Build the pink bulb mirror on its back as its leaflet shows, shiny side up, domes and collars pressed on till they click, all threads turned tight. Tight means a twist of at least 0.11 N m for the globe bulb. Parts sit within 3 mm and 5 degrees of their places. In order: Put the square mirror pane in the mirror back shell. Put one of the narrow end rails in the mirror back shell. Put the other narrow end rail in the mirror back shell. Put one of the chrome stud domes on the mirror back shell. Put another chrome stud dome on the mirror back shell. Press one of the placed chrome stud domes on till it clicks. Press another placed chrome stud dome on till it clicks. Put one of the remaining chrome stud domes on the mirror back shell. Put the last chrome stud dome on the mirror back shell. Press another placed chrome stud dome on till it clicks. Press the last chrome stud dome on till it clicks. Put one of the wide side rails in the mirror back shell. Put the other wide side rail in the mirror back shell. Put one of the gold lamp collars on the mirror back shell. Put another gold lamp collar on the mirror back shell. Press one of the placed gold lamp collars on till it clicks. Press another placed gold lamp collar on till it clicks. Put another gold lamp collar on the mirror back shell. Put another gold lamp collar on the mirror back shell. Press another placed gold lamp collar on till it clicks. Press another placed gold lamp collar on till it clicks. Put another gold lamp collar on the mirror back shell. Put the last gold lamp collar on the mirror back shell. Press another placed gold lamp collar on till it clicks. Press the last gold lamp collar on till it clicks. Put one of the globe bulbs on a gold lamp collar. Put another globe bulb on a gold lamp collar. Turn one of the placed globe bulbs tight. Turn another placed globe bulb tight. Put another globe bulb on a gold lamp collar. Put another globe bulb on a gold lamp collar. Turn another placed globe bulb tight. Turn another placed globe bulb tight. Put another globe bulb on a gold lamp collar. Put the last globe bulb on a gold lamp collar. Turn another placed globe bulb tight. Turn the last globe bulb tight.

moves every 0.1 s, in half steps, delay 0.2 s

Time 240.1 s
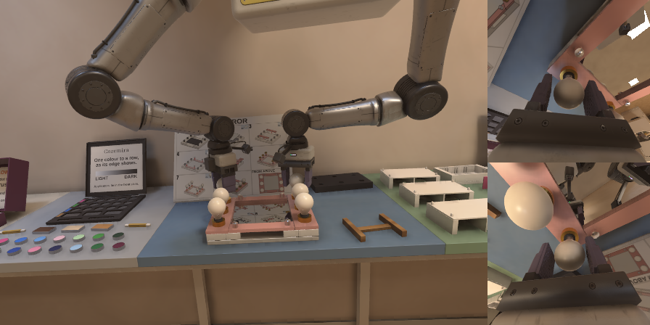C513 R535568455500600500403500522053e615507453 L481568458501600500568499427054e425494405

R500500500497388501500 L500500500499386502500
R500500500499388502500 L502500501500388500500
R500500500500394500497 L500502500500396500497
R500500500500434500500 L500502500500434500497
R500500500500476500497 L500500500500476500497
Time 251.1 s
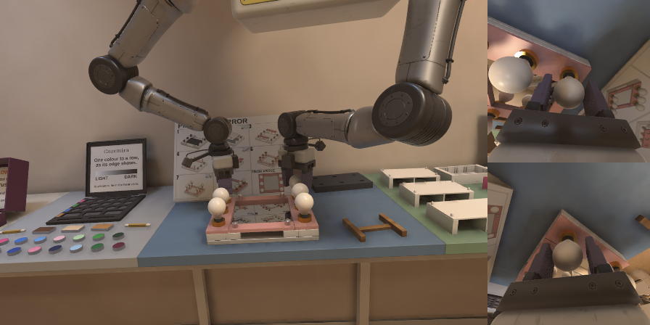C513 R535569455501600500581499442053e581516388 L481570458501600500465500594054e412479460

R500500500500386500500 L500500500498386499500
R498500499500388500500 L499500502500386500500
R499500502497388501500 L500500500499388502500
R500500500497388501500e557500578 L500500500499388502500
R500500500500388500500 L500500500500386500500
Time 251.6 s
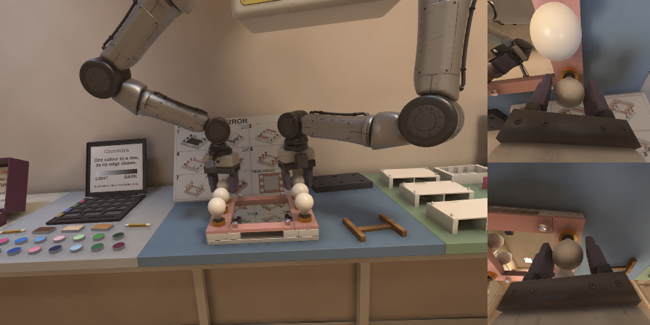C513 R535569455501600500591499541053e599520404 L481570458501600500402501518054e411482450

R500500500500388500500 L500500500500386500500e503514449
R498500499499386502500 L500500500500388500500
R499500502499386502500 L500500500500388500500
R501500503498388499500 L502500501500388500500
R500500500498388499500 L500500500500388500500
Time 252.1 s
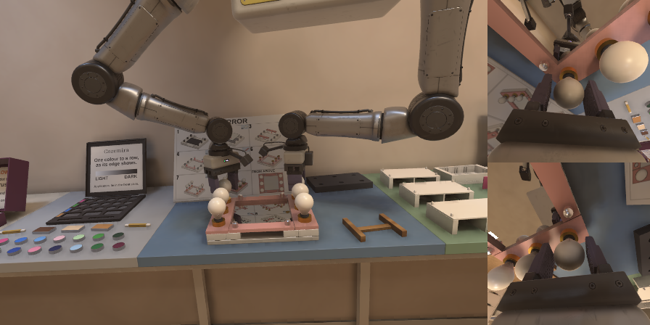C513 R535569455500600500510500599053e611518425 L481569458500600500435500424054e412485437

R500498500499388502500 L498500499500386500500
R500498500499388502500 L500500500500386500500e527520424
R500500500500388500500 L500500500500388500500
R500500500500386500500 L500500500500388500500
R498500499498386499500 L500500500500388500500
